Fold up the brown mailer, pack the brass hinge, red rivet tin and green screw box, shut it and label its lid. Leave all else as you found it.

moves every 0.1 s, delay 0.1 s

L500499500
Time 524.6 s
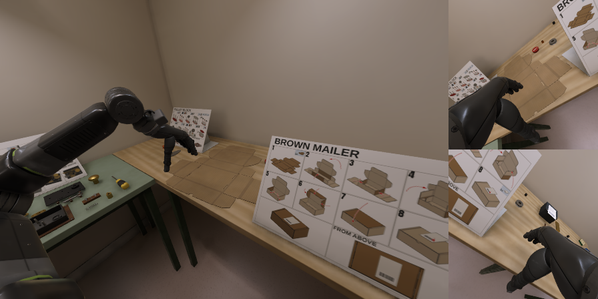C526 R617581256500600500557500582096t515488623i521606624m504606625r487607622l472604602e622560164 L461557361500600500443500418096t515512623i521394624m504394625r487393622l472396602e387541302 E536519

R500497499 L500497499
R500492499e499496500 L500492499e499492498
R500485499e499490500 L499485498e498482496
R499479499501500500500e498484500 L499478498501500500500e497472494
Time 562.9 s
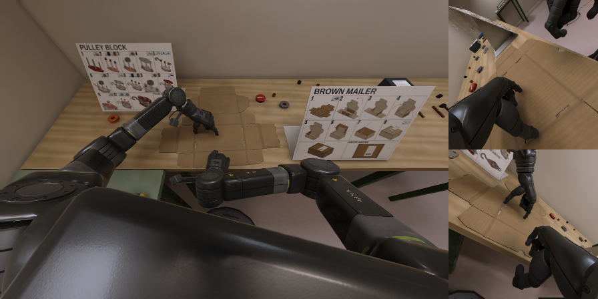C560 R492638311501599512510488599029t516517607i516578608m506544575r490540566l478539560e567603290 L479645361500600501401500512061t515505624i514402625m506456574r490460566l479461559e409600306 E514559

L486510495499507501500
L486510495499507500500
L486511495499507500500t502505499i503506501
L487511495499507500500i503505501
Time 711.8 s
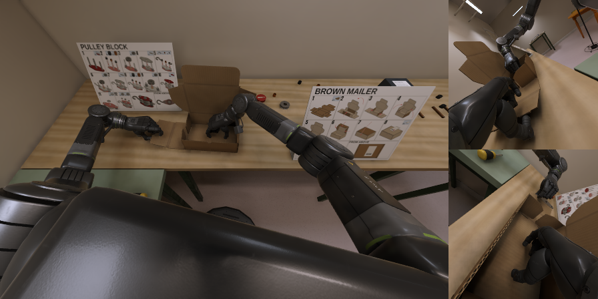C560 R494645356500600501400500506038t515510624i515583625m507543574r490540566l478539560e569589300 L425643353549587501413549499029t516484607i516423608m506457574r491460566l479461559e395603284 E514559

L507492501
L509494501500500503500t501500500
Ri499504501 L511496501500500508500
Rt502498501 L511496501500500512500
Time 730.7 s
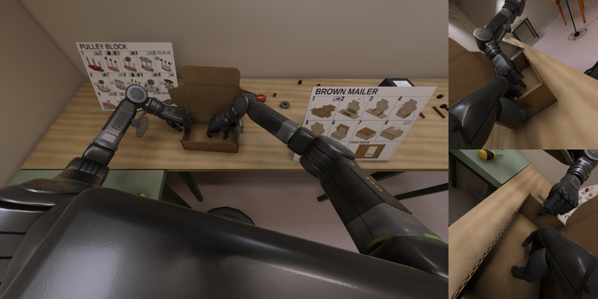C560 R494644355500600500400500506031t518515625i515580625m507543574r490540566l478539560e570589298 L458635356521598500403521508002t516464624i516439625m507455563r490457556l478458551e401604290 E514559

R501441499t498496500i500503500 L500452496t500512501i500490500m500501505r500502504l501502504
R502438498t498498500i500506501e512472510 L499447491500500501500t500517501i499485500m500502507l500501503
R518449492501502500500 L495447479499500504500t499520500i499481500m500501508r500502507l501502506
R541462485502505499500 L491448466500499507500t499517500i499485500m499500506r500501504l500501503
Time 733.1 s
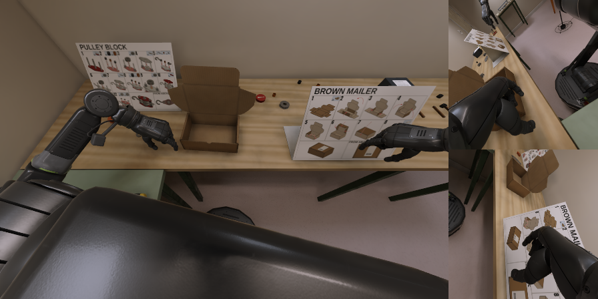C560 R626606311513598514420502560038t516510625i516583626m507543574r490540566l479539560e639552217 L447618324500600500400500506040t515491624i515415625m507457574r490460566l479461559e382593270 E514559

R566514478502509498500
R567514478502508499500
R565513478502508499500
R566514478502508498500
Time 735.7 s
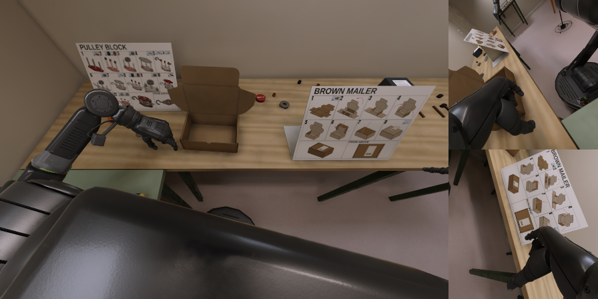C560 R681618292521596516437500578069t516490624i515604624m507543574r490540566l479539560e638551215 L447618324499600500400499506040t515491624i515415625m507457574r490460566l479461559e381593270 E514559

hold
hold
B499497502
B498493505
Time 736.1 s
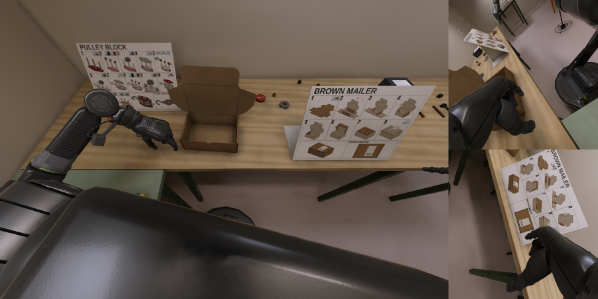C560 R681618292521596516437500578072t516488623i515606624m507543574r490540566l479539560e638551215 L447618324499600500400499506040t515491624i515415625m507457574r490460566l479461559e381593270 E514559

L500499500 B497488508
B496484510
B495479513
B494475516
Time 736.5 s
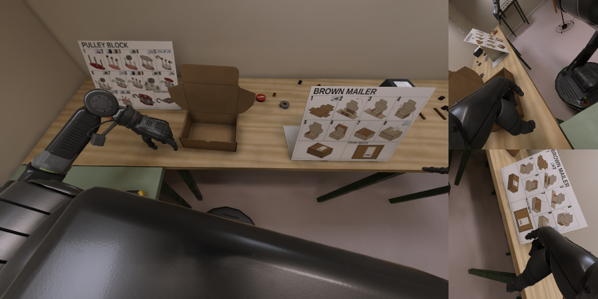C560 R682617292521596516437500578072t516488623i515606624m507543574r490540566l479539560e639551214 L447619324500600499400500506040t515491624i515415625m507457574r490460566l479461559e382593269 E514559

B493470520
B492467522
B491462525
B491459527
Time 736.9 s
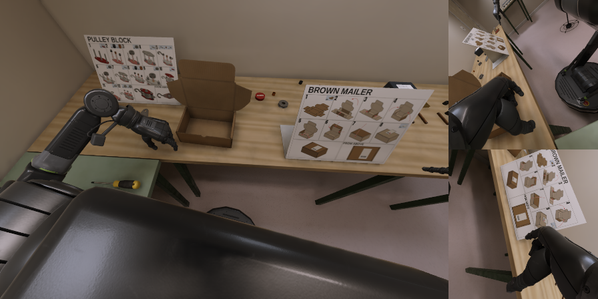C560 R681617292521596516437500578072t516488623i515606624m507543574r490540566l479539560e641551215 L447618324500600499400500506040t515491624i515415625m507457574r490460566l479461559e383593267 E514559

B490455529
B489452531
B488449533
B488445536
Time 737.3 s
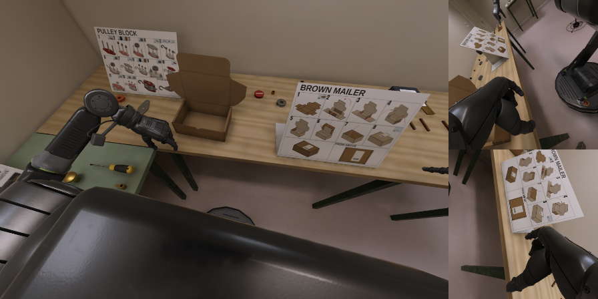C560 R681617292521596516437500578072t516488623i515606624m507543574r490540566l479539560e638551214 L447618324500600500400500506040t515491624i515415625m507457574r490460566l479461559e382593270 E514559

B487442538
B487439540
B486437541
B486436542
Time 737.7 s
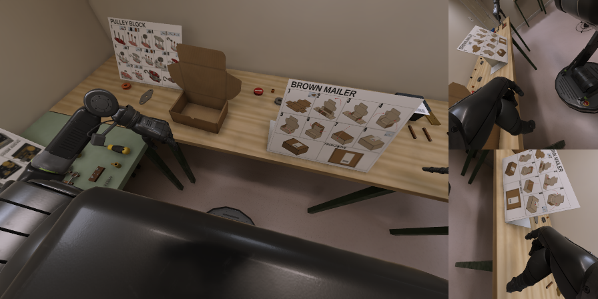C560 R682617292521596516437500578072t516488623i515606624m507543574r490540566l479539560e642551215 L447618324500600500400500506040t515491624i515415625m507457574r490460566l479461559e385593266 E514559

B486435542
B486433543
B485431545
B485431545
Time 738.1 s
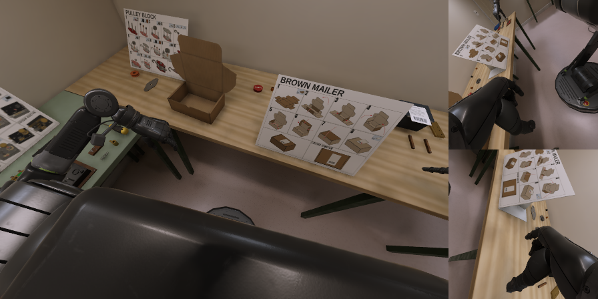C560 R682617292521596516437500578072t516488623i515606624m507543574r490540566l479539560e639551215 L447618324500600500400500506040t515491624i515415625m507457574r490460566l479461559e382593270 E514559

B485430545
B485430545
B485430546
B486431545
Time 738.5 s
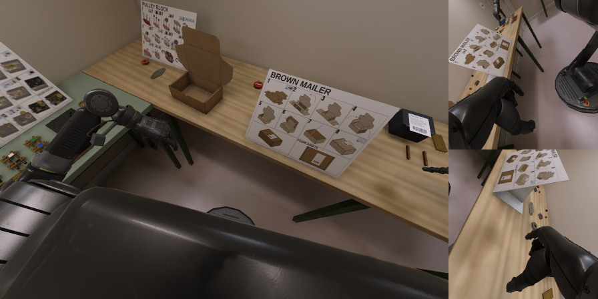C560 R681617292521596516437500578072t516488623i515606624m507543574r490540566l479539560e638551215 L447618324500600500400500506040t515491624i515415625m507457574r490460566l479461559e382593270 E514559

B486431545
B486433544
B485434543
B485434542
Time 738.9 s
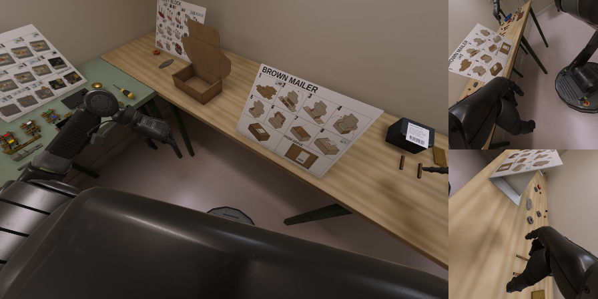C560 R681618292520597516437500578072t516488623i515606624m507543574r490540566l479539560e638551215 L447618324499600500400499506040t515491624i515415625m507457574r490460566l479461559e381593270 E514559

B486437541
B487440540
B488442538
B488443536
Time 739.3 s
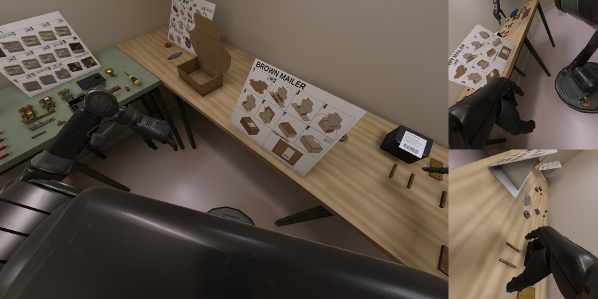C560 R681618292520597516437500578072t516488623i515606624m507543574r490540566l479539560e638551215 L447618324499600500400499506040t515491624i515415625m507457574r490460566l479461559e381593271 E514559

B488446535
B489450533
B489454530
B490457528
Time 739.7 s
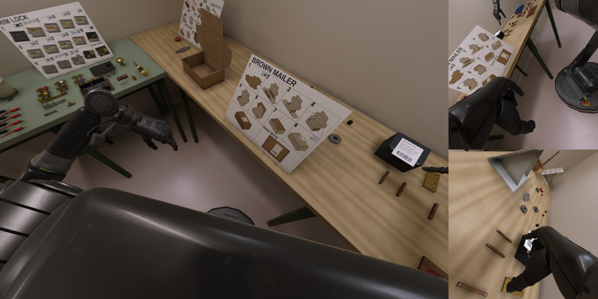C560 R681618292520597516437500578072t516488623i515606624m507543574r490540566l479539560e637551215 L447618324499600500400499506040t515491624i515415625m507457574r490460566l479461559e381593270 E514559

B491461526
B492465523
B492468520
B493473517
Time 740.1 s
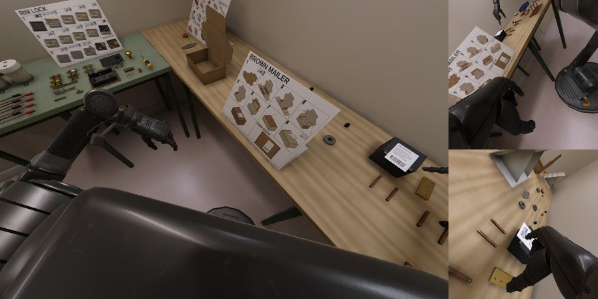C560 R681618292521597516437500578072t516488623i515606624m507543574r490540566l479539560e639551215 L447618324499600500400499506040t515491624i515415625m507457574r490460566l479461559e382593268 E514559

B494477515
B496481513
B497485510
B498490507
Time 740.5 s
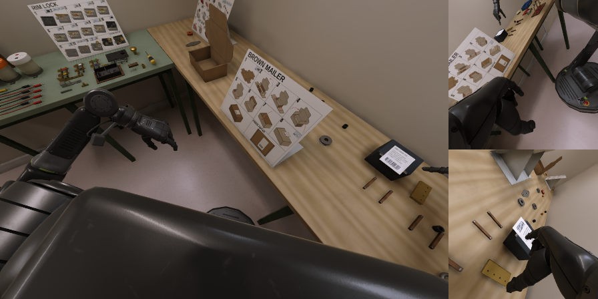C560 R681618292521596516437500578072t516488623i515606624m507543574r490540566l479539560e638551215 L447618324499600500400499506040t515491624i515415625m507457574r490460566l479461559e381593270 E514559

B498495503
hold
hold
hold
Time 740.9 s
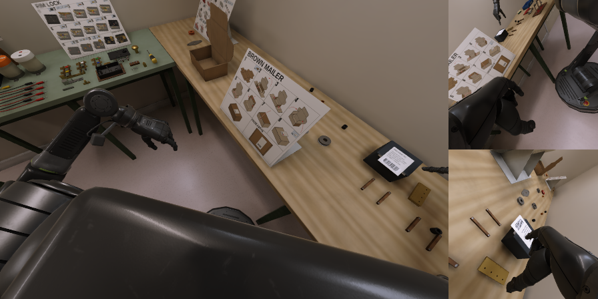C560 R681617292521596516437500578072t516488623i515606624m507543574r490540566l479539560e638551214 L447618324499600500400499506040t515491624i515415625m507457574r490460566l479461559e381593270 E514559

hold
hold
hold
hold
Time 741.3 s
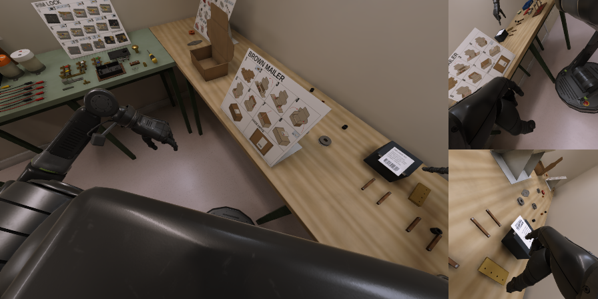C560 R681618292521596516437500578072t516488623i515606624m507543574r490540566l479539560e638551214 L447618324499600500400500506040t515491624i515415625m507457574r490460566l479461559e381593270 E514559

hold
hold
E497498
E479492
E449482
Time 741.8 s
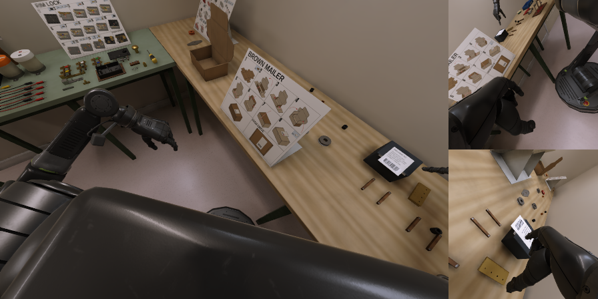C560 R681618292521596516437500578072t516488623i515606624m507543574r490540566l479539560e638551215 L447618324499600500400499505040t515491624i515415625m507457574r490460566l479461559e381593270 E513559

E414470
E384460
E367454
E365453
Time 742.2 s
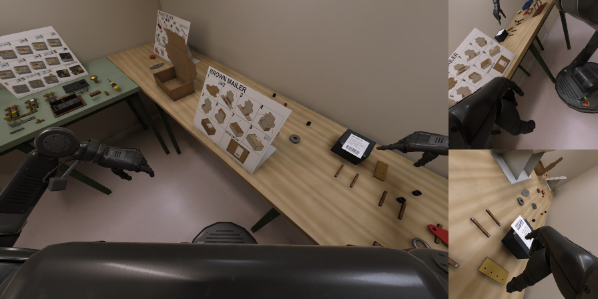C553 R650619351513596523414500550072t516488623i515606624m507543574r490540566l479539560e637553263 L419620297500600499405499469040t515491624i515415625m507457574r490460566l479461559e377595222 E493552

E379458
E406467
E441480
hold
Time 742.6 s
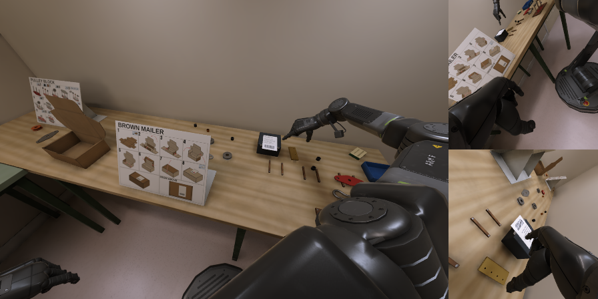C543 R583622402502596526400500507072t516488623i515606624m507543574r490540566l479539560e611555317 L401623252500600499428499431040t515491624i515415625m507457574r490460566l479461559e395598167 E467543

hold
hold
hold
hold
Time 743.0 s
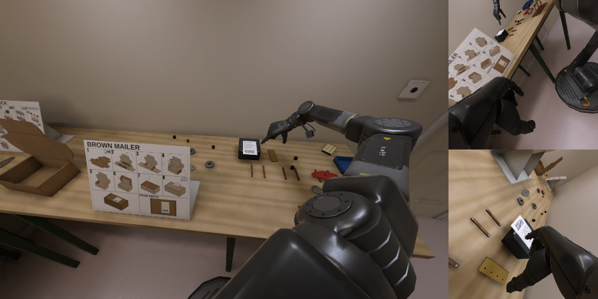C542 R566623409499596526400500497072t516488623i515606624m507543574r490540566l479539560e601556327 L399623241500600499435499424040t515491624i515415625m507457574r490460566l479461559e403598156 E461541

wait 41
R511517511500501500500t500509502i500498501
R522535521500502500500t500515502i500492502
R520548519t500516500i500489502
R509544511500501500500t499513494i499488501
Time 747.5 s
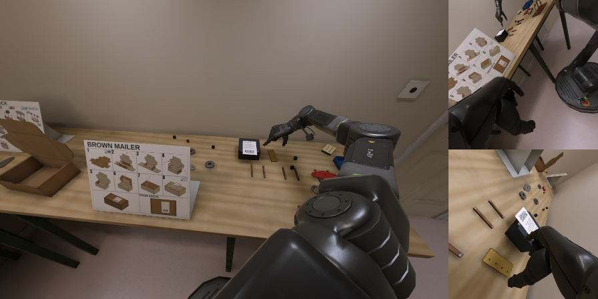C542 R572634415499597526400500499054t516501624i515596627m507543574r490540566l479539560e595566333 L399623241500600499435500424040t515491624i515415625m507457574r490460566l479461559e403598156 E461541

R502529503t499511487
R500511500t500510484i500498498
Rt500504491i500495491
Rt501504494i501492486
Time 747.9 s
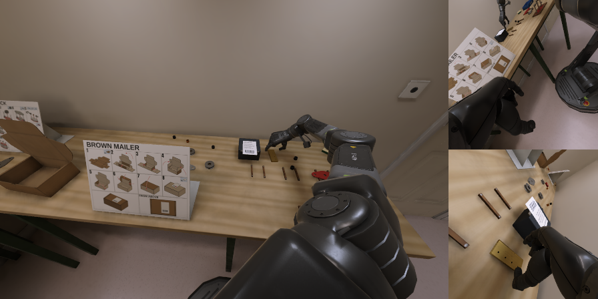C542 R573642415499597526400500499038t516514611i515589626m507543574r490540566l479539560e591570334 L399623241500600499435499424040t515491624i515415625m507457574r490460566l479461559e403598155 E461541

Ri501490483
Rt500504498i500497500
Rt501512497i501490503m500500498r500500498l500501498
Rt500501499i500499497m500501500r499500500l501500500
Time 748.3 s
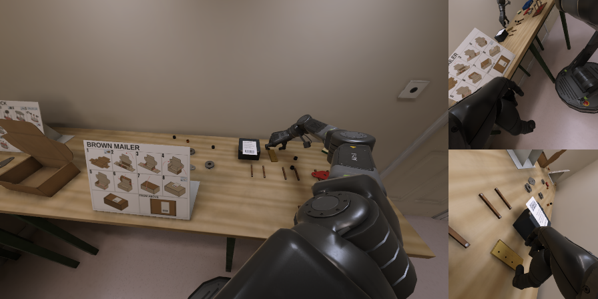C542 R573642415500597526400500499029t516517607i515580615m507543574r490540566l478539560e591570334 L399623241500600499435499424040t515491624i515415625m507457574r490460566l479461559e403598156 E461541

Rt500505499i501493493m500500499r500500499l501500499
Rt501509498i502489492m500500497r500500497l500500497
Rt500495501i500503497m500500501r500500501l500500501
Rt500494501i500505499
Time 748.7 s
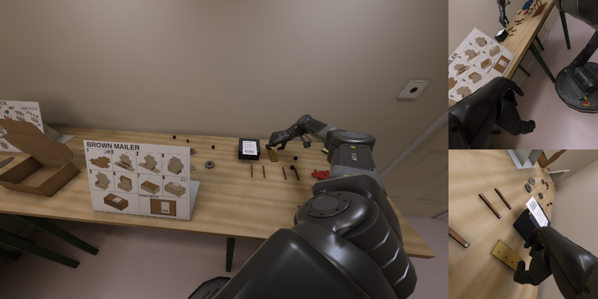C542 R573642415500597526400500499014t517527605i517568608m507543572r490540564l479539557e591570335 L399623241500600499435499424040t515491624i515415625m507457574r490460566l479461559e403598156 E461541

Rt499490501i499509500r500500502l500500502
hold
hold
hold
hold
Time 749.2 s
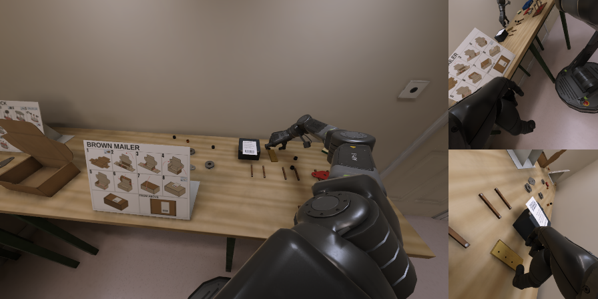C542 R573642415500597526400500499029t516517607i516577608m506544574r490540566l478539559e591570334 L399623241500600499435499424040t515491624i515415625m507457574r490460566l479461559e403598156 E461541

hold
hold
R499498499
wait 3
R498511500
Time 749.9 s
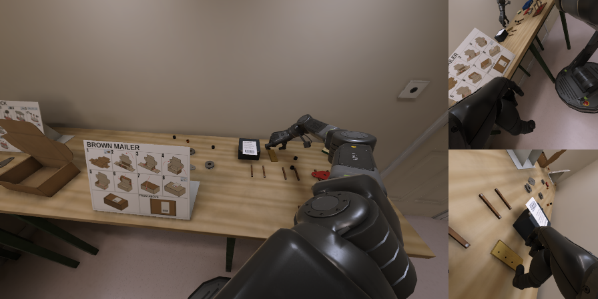C542 R573641415500597526400500499029t516517607i516577608m506544574r490540566l478539559e592570334 L399623241500600499435499424040t515491624i515415625m507457574r490460566l479461559e403598156 E461541

R498524499
R498530499
R499526500
R499519500
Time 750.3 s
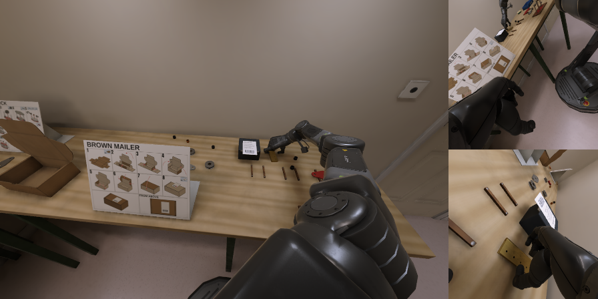C542 R573650415500597526400500499029t516517607i516577608m506544574r490540566l478539559e588575335 L399623241500600499435499424040t515491624i515415625m507457574r490460566l479461559e403598156 E461541

R499512499
R499505499
hold
hold
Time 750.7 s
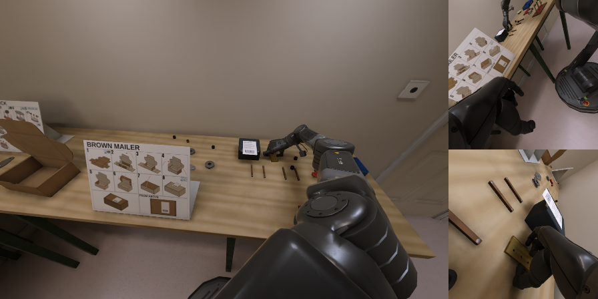C542 R573655415499596526400500499029t516517607i516577607m506544574r490540566l478539559e584579337 L399623241500600499435500424040t515491624i515415625m507457574r490460566l479461559e403598156 E461541

hold
Rt501505500i501495501
hold
hold
R500501500t500498500i501495500
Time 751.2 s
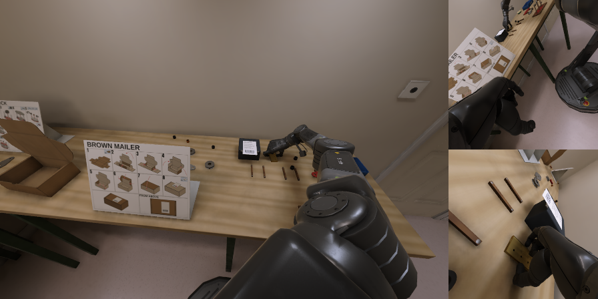C542 R572655415499597526400500499024t517520607i517573608m506544574r490540566l478539559e584579337 L399623241500600499435500424040t515491624i515415625m507457574r490460566l479461559e403598156 E461541

Ri500499500
Rt499502499i500497499m500500499
Rt500507498i501494498m500500497r500500497l501500497
R500500500t500510498i501491497
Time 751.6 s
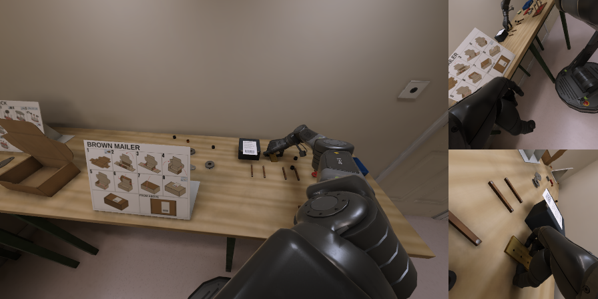C542 R572655415499597526400500499023t516520606i517572607m507544574r490540566l478539559e584579337 L399623241500600499435500424040t515491624i515415625m507457574r490460566l479461559e403598156 E461541

Rt501508498m500500497r500500497
Rt501509498i501491498m500500497r500500497l501500498
Rt501508498m500500497r500500497l501500498
Rt501509498m500500497r500500497l500500498
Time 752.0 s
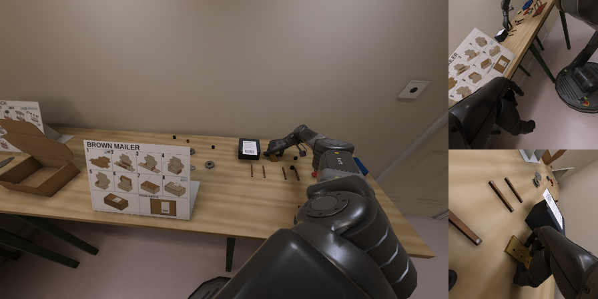C542 R572655415500597526400500499022t516521606i517571607m507544570r490540562l479539556e584579337 L399623241500600499435500424040t515491624i515415625m507457574r490460566l479461559e403598156 E461541

Rm500500497r500500497l500500498
R499498500m500500497l500500498
R499494500m500500497r500501498l500501498
R500485500t500507498i501492498m500500497
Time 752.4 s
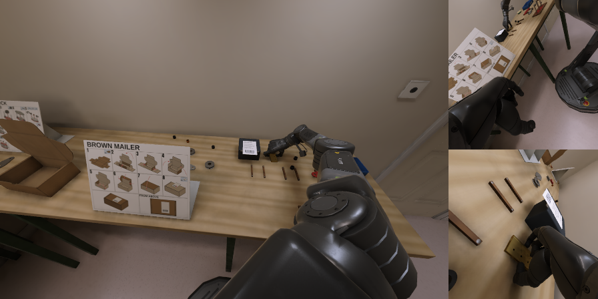C542 R572655415500597526400500499021t517521607i517571607m507544566r491540559l479539553e584579337 L399623241500600499435499424040t515491624i515415625m507457574r490460566l479461559e403598156 E461541

R500466500t500506498i501493498m500501498r499501498l500501499
R499448499t500507497i501492497m500501498r499501499l500501499
R495436497500501500500t500508497i501491496
R490435494499501500500t500509497r500502499l500501499
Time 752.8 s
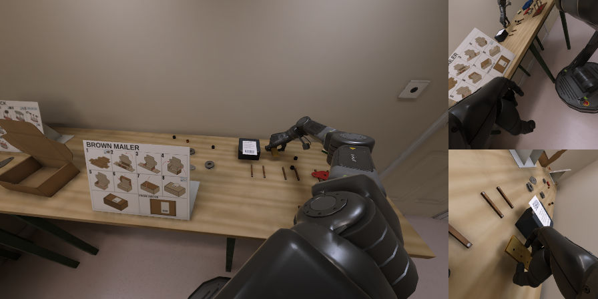C542 R572641414500597526400500499022t517521607i517571608m507545563r490541557l478541552e591572334 L399623241500600499435499424040t515491624i515415625m507457574r490460566l479461559e403598155 E461541

R478441484497501500500i502490496
R466447475496501501500
R458452468495502501500
R455453466494502501500
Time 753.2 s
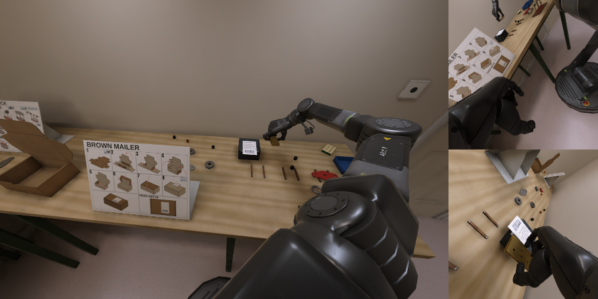C542 R563618407501597522400500501022t517521607i517571608m507545563r490543556l478542551e601556327 L399623241500600499435499424040t515491624i515415625m507457574r490460566l479461559e403598156 E461541

R453453465494502500500
R454454466495502500500
R454454466495502501500e505494493
R454454465494502501500
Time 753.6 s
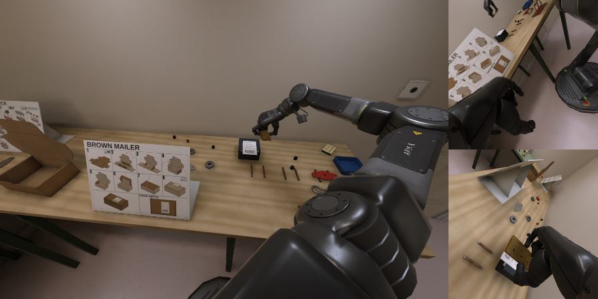C542 R545600393501599516400501504022t517521607i517571608m507545563r490543556l478542551e606546322 L399623241500600499435499424040t515491624i515415625m507457574r490460566l479461559e403598156 E461541

R454454466494502501500
R453454466494502501500
R454455466494502501500
R454454465494503501500
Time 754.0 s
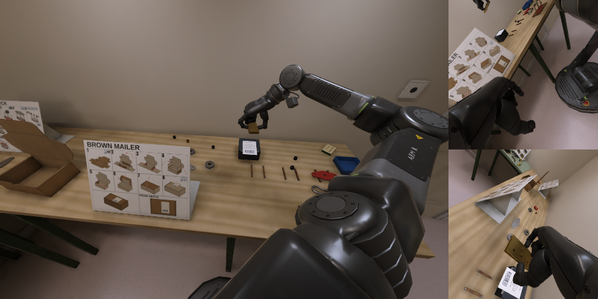C542 R527582379501600508400500507022t517521607i517571608m507545563r490543556l478542551e605548323 L399623241500600499435499424040t515491624i515415625m507457574r490460566l479461559e403598156 E461541

R454454466494503500500
R457457469494502500500
R471472480
R488488492
